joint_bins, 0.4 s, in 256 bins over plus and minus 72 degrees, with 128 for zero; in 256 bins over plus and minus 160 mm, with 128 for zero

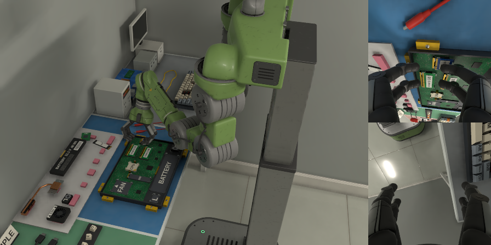R joints 82 -15 77 49 123 144 56, 138 -613 81, 0 0 -100, 96 -27 0, 126, tips 18 -74 147, 18 74 147, -18 74 147, -18 -74 147. L joints -46 -3 60 44 38 -143 98, 421 -53 26, 9 32 -94, -100 1 -9, 36, tips 18 26 128, 18 -26 130, -18 -26 130, -18 26 131. Torso joints 680. Base. Camera -47 1121 1109, 18 -77 -62, -97 -25 2

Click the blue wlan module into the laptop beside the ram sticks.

128 129 127 127 128 128 129 255 128 128 128 128 128 128 128 128 128 128 128 128 128 130 122 128 124 134 124 74 128 127 128 128 128 128 128 128 128 128 128 128 127 128 128 128
